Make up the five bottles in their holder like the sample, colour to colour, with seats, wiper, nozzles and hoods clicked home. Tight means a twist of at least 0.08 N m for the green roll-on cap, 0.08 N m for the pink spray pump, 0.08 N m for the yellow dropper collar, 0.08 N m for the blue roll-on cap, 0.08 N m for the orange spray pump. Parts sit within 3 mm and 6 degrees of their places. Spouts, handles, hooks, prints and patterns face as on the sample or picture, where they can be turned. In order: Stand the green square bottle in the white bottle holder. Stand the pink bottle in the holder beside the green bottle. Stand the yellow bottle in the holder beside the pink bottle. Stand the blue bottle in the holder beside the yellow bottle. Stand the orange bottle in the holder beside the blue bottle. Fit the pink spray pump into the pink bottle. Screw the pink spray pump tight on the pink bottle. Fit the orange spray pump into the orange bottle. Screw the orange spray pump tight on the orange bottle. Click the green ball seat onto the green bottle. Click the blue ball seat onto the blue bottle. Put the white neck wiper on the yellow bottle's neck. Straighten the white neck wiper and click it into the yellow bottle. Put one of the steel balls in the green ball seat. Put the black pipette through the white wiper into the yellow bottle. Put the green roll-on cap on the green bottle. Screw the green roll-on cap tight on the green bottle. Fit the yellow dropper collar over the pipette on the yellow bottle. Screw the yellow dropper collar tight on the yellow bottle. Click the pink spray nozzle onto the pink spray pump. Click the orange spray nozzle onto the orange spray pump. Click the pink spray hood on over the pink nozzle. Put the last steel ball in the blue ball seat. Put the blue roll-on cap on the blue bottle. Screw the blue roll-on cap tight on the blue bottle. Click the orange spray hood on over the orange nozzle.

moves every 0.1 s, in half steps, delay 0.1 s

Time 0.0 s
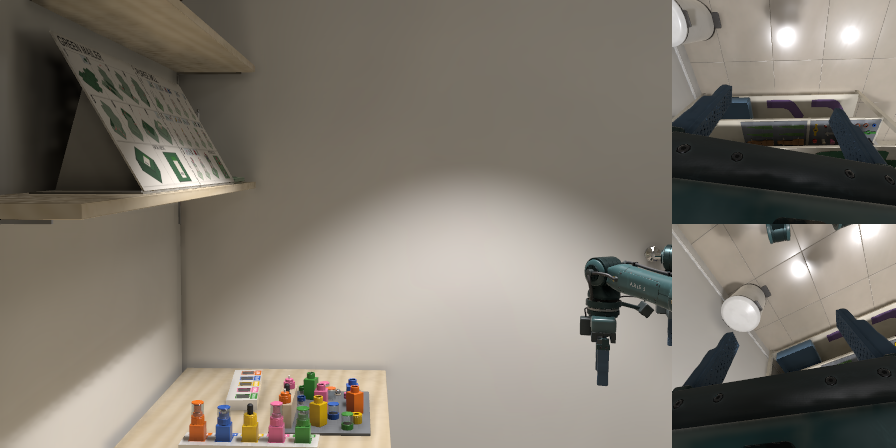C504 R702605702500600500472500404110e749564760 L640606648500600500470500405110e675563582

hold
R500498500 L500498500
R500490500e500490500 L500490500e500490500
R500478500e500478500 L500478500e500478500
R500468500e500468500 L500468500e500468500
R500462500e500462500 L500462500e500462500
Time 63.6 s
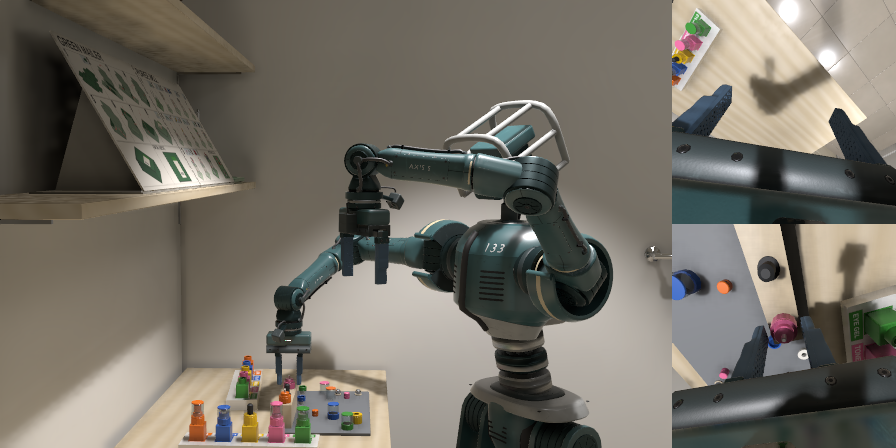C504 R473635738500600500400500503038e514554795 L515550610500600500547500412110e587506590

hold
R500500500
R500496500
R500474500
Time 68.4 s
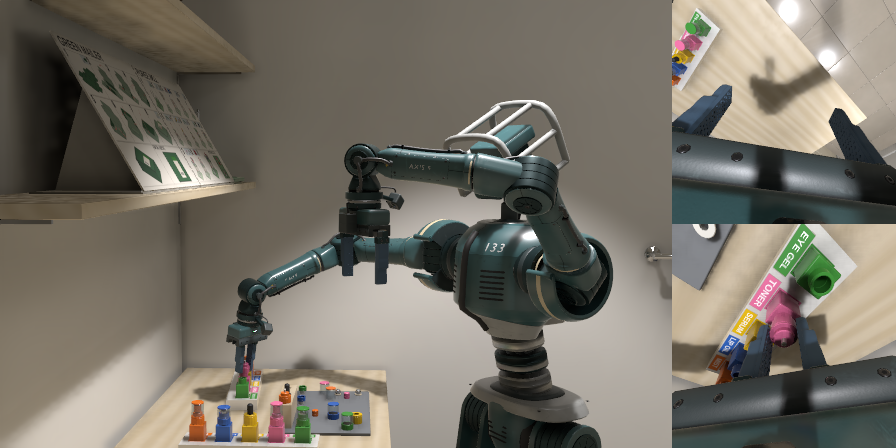C504 R440633764488599509440500420028e510555792 L515550610500600500547500412110e587506590

R497502503495500492500
R500502500492500488500e488496487 Le499500502
R501502498490500488500
R501502498492500488500
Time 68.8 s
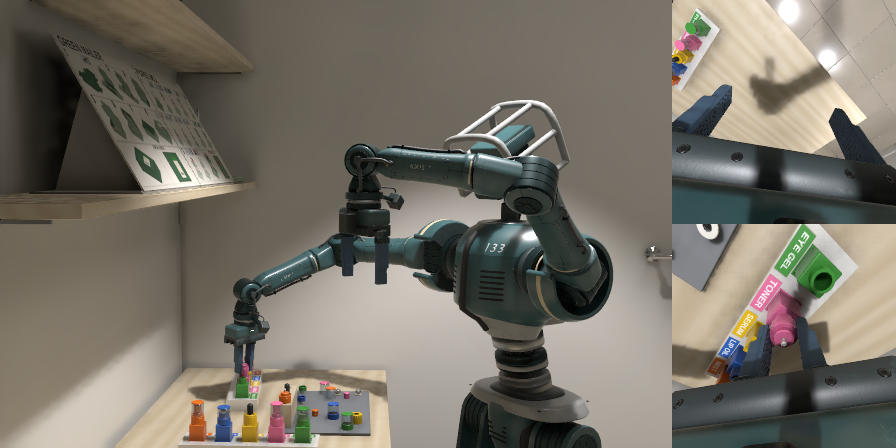C504 R440634764494600504440500420028e509555790 L515550610500600500547500412110e587506590

R503502499495500492500
R503502497497500497500
R503502497499500497500
hold
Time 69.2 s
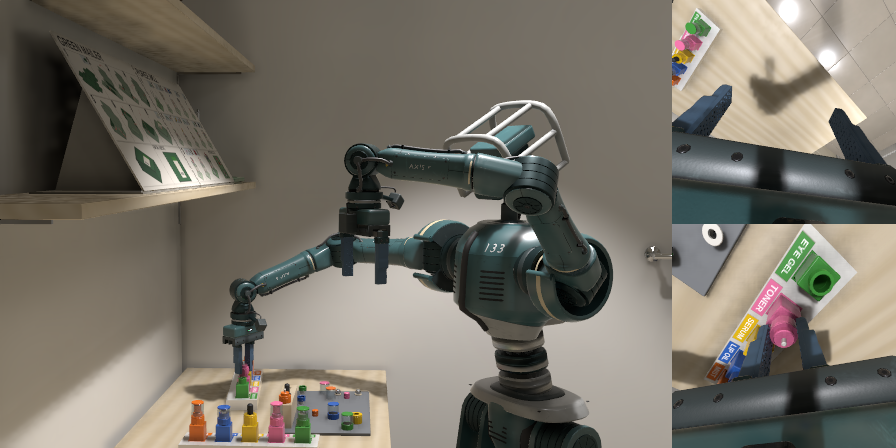C504 R440634764499600500440500420028e507555788 L515550610500600500547500412110e587506590

hold
hold
R499500502499546502505
R499500502499592502500
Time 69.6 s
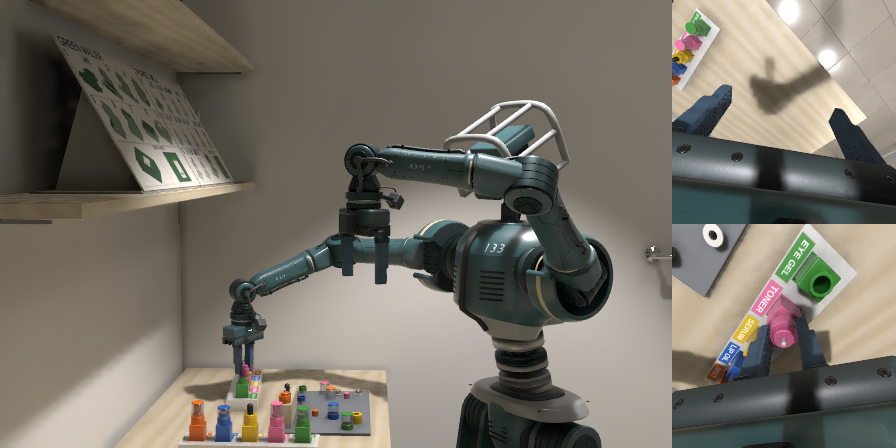C504 R440634764500600500437500423028e507555788 L515550610500600500547500412110e587506590

R500502500499608502500
R500502500499608502500
R500502500499608502500e496496499
R500502500500610500500
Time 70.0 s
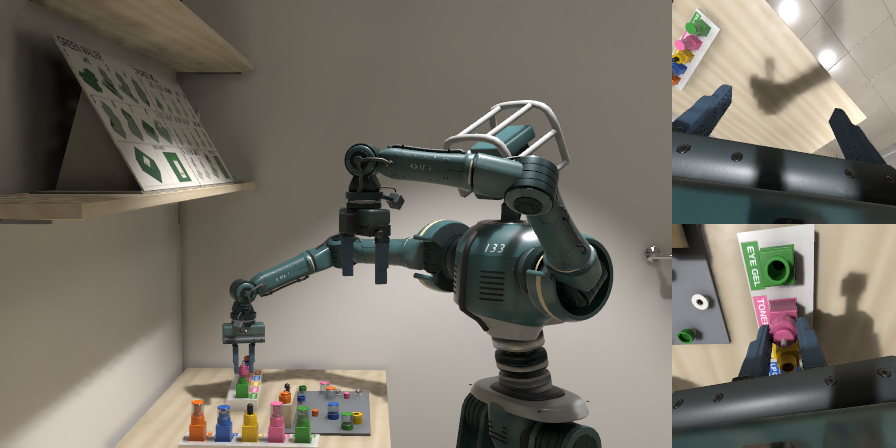C504 R440635764500600500400500492028e507556788 L515550610500600500547500412110e587506590

R500504500502610501500
R500504500501610503500
R500504500501608503500
R500504500499608502500e498494499
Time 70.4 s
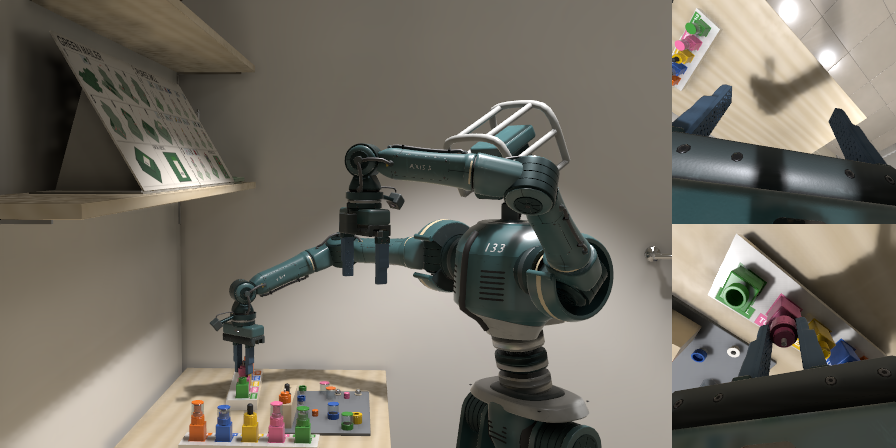C504 R440635764500600500426500568028e507555788 L515550610500600500547500412110e587506590

R500504500499610502500 Le498506499
R500504500501610503500
R500504500501608503500
R499504502501610503500e497494497 Le502498501
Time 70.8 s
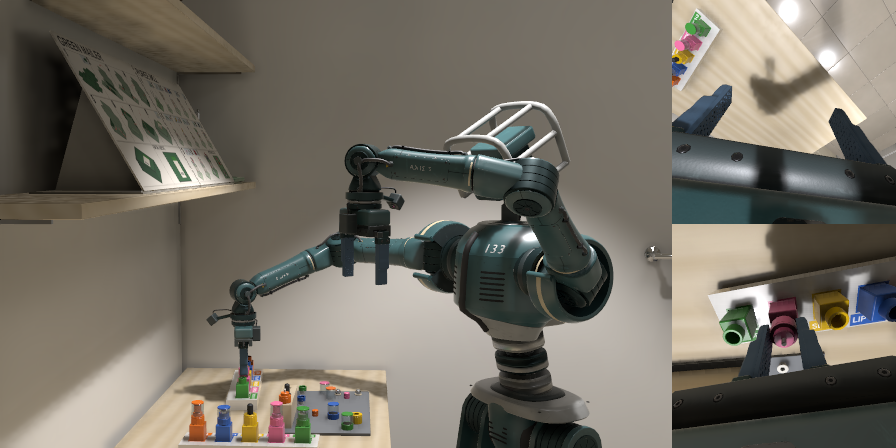C504 R440635764500600500499500600028e507555788 L515550610500600500547500412110e586507590

R499504502500610500500
R499504502500610500500
R500504500502608501500
R500502500501610503500
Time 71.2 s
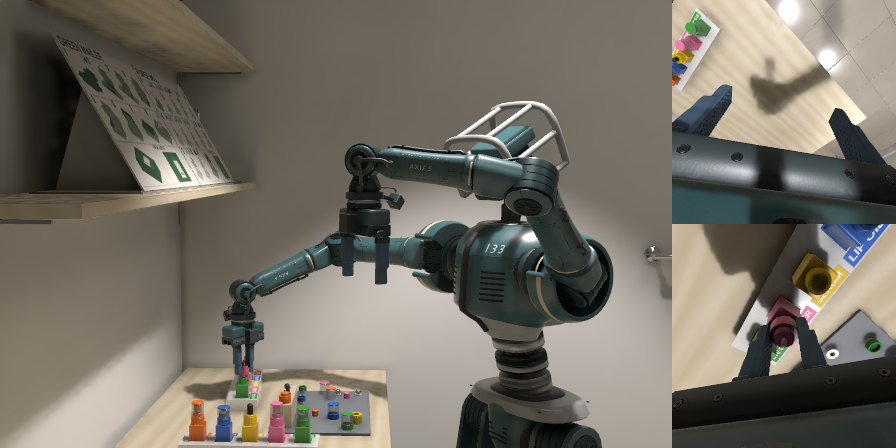C504 R440635764500600499573500568028e507554787 L515550610500600500547500412110e587507590

R500502500501610503500
R499502502502610501500e499494497
R499502502500608500500
R499502502499608502500
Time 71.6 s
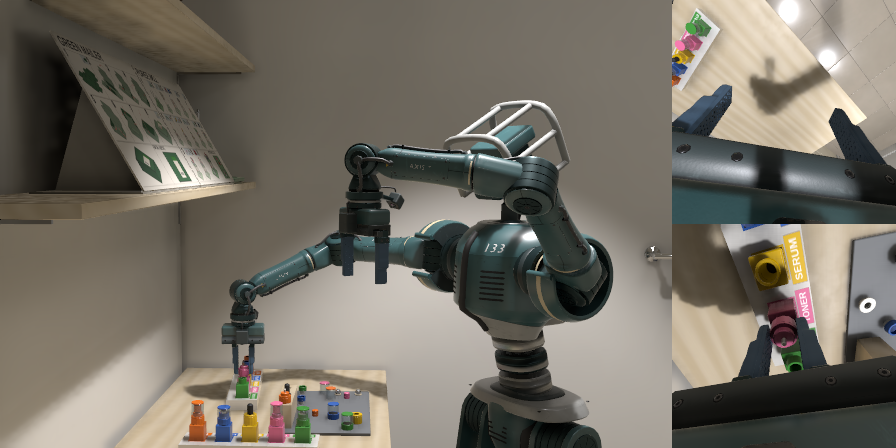C504 R440635764500600500600500493028e507554787 L515549610500600500547500412110e586506590

R500500500501610503500
R500500500502604501500e497492497 Le499500502
R500500500500564500500
R500500500500522500500
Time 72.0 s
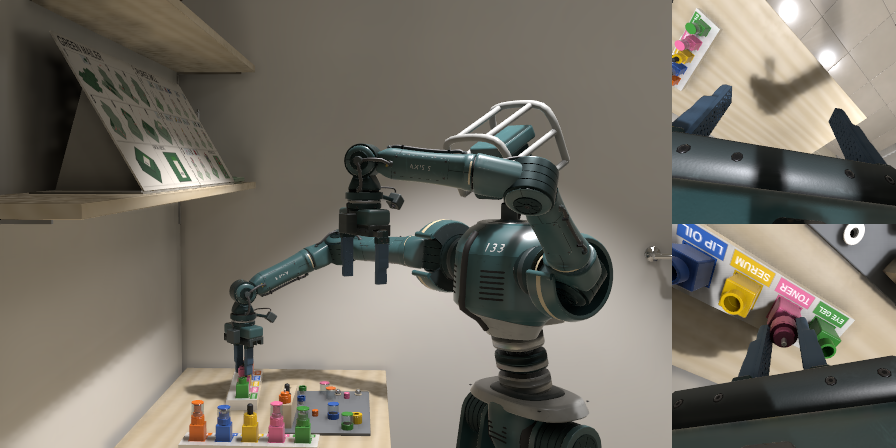C504 R440635764500600500568500426028e506553787 L515550610500600500547500412110e587506590

hold
hold
R500500500500500500510
R500500500500500500508
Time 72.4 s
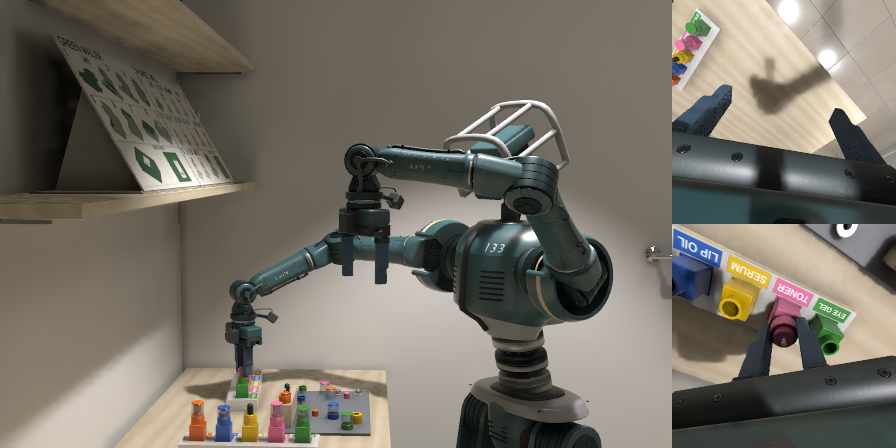C504 R440635764500600500565500424029e506553787 L515550610500600500547500412110e587506590

hold
hold
R500500500500476500500
R500500500501434498500
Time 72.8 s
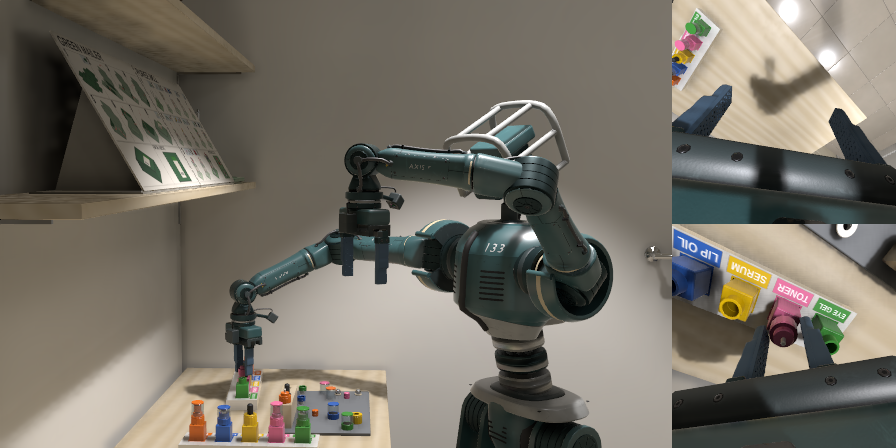C504 R440635764500600500566500425036e506553787 L515550610500600500547500412110e587506590

R500500500501406498500
R500500500501396498500
R500500500500396500500
R500500500498394499500
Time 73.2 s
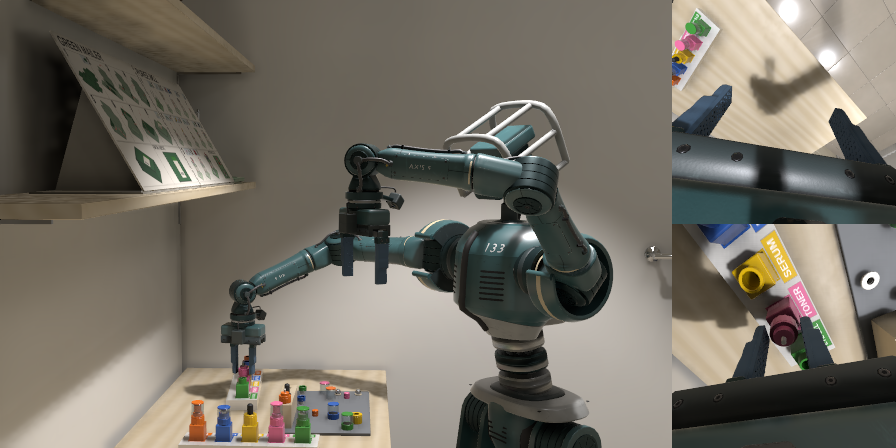C504 R440635764500600500599500485036e506553787 L515550610500600500547500412110e587506590

R500500500499396497500
R499500502501394498500e496498499
R500500500500396500500
R500500500500396500500
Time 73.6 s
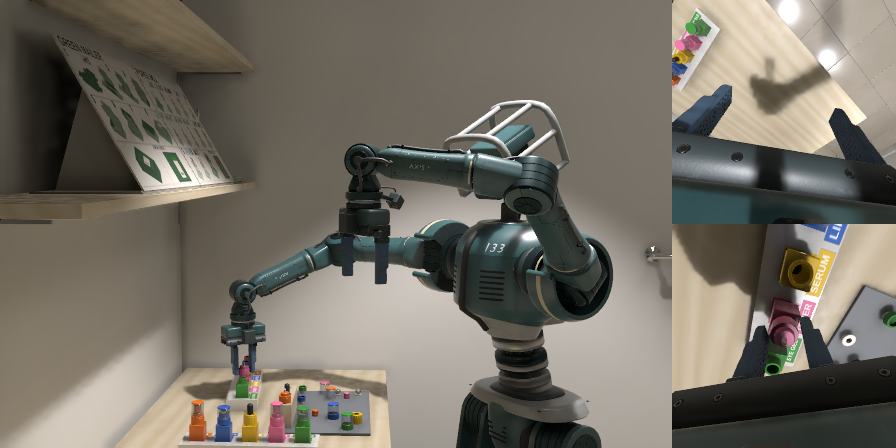C504 R440635764500600500580500559036e507554787 L515550610500600500547500412110e587506590

R500500500501394498500
R500500500501394498500
R500500500499396497500
R500500500499394497500
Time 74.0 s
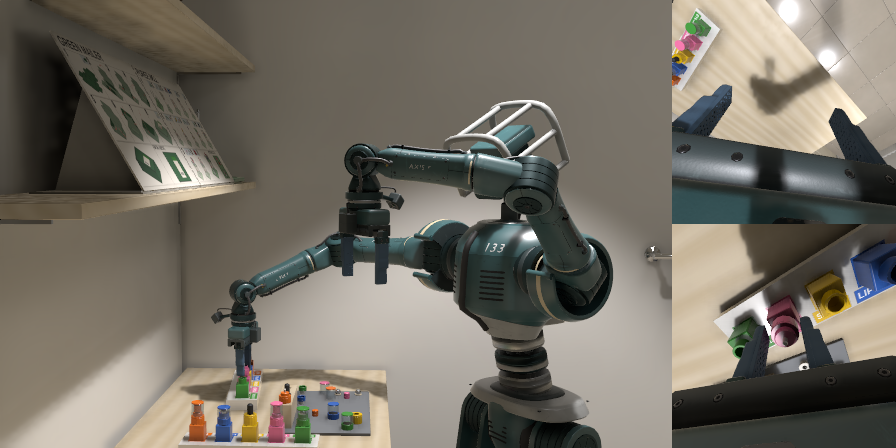C504 R440635764500600500514500599036e507555787 L515550610500600500547500412110e587506590

R500500500500396500500e498496499 Le499500502
R500500500500396500500
R500498500499394497500
R500500500501396498500
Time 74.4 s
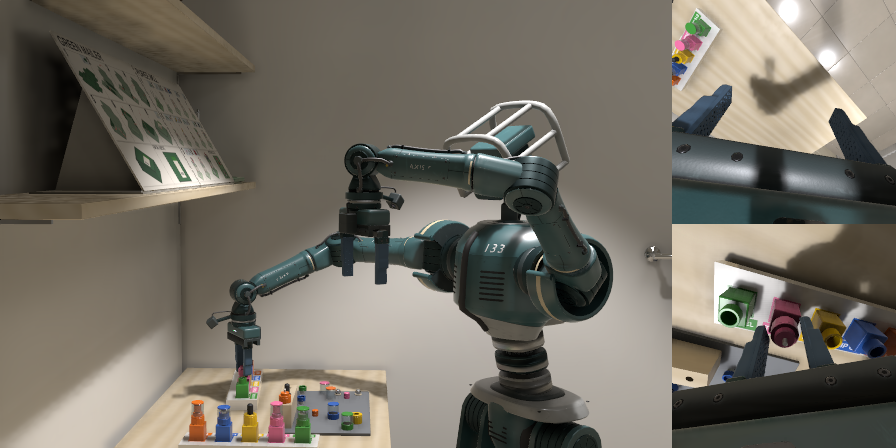C504 R440635764500600500440500580036e507554788 L515550610500600500547500412110e587506590

R500502500501394498500
R500500500499394497500
R500500500499394497500
R500500500498396499500
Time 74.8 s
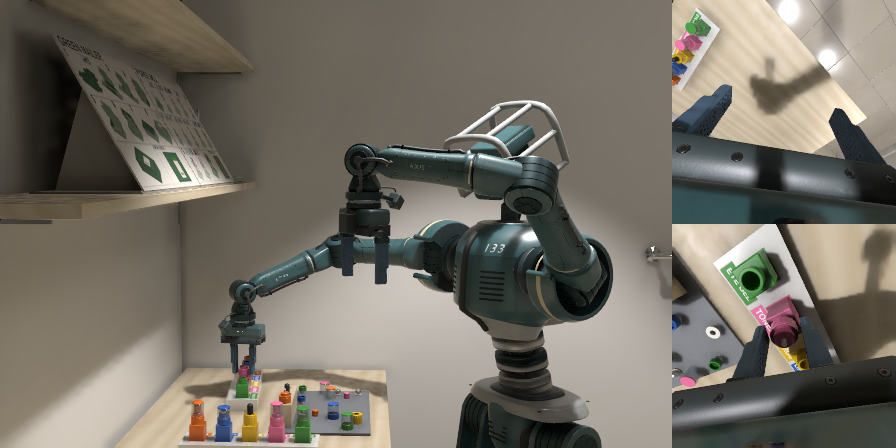C504 R440635764500600500401500513036e507555788 L515550610500600500547500412110e587506590

R500500500500396500500e499496502
R500500500501394498500
R500500500501418498500
R500500500500462500500
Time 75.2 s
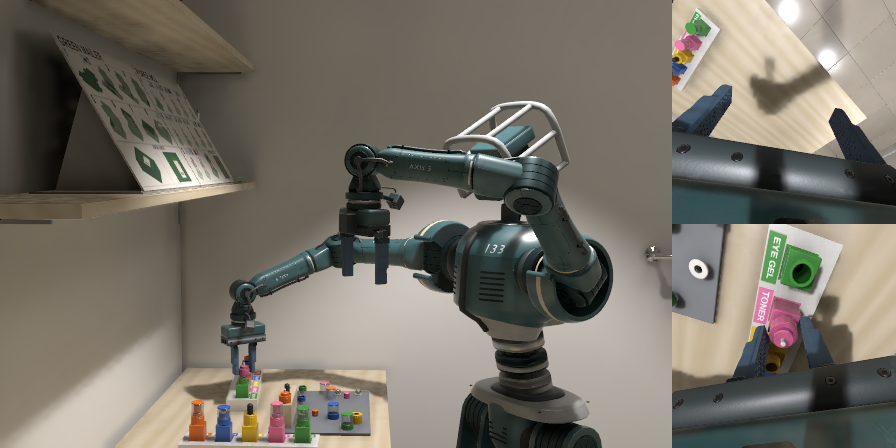C504 R440635764500600500420500441036e507555788 L515550610500600500547500412110e587506590

R500500500500490500500
hold
R500500500500500500488
hold
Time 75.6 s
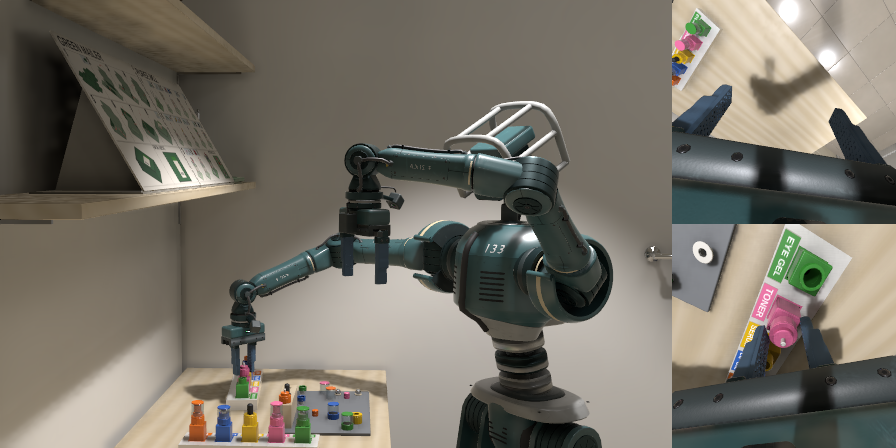C504 R440635764500600500426500433036e507555788 L515550610500600500547500412110e587506590

hold
hold
R500500500500524500500
R500500500500566500495
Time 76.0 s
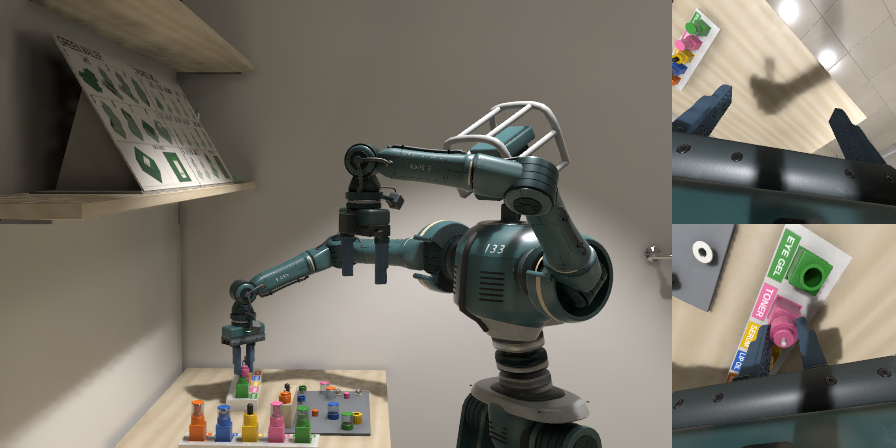C504 R440635764500600500424500435028e507555788 L515550610500600500547500412110e587506590

R500500500499596502500
R500500500499604502500
R500500500499606502500e496494499
R500500500501606503500
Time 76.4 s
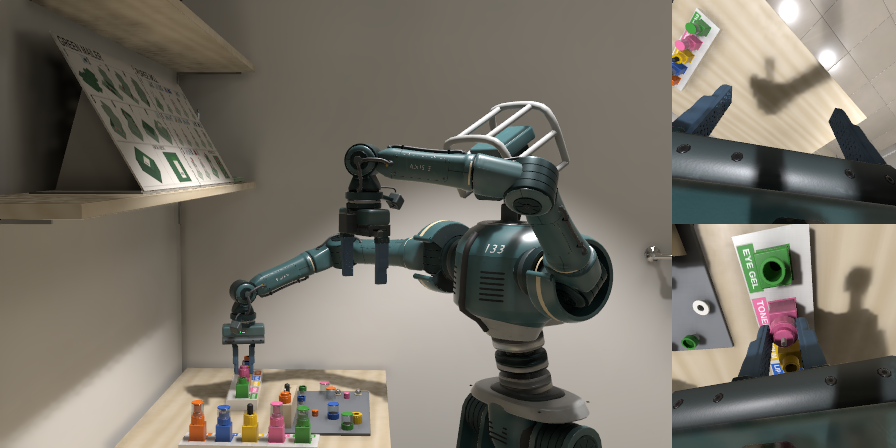C504 R440635764500600500400500498028e507556788 L515550610500600500547500412110e587506590

R500500500501606503500
R500500500499606502500
R500500500499606502500
R500500500502604501500
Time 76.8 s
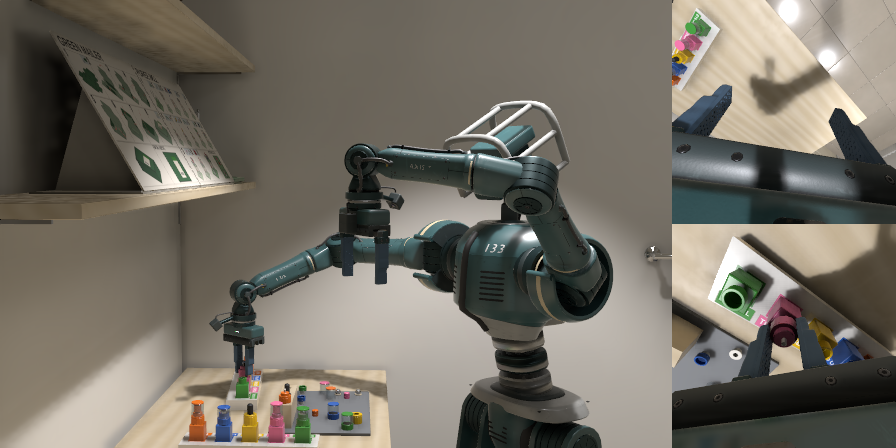C504 R440635764500600500429500571028e507555788 L515550610500600500547500412110e587506590

R500500500502604501500e495494496
R499500502501606503500
R499500502501608503500
R499502502501606503500
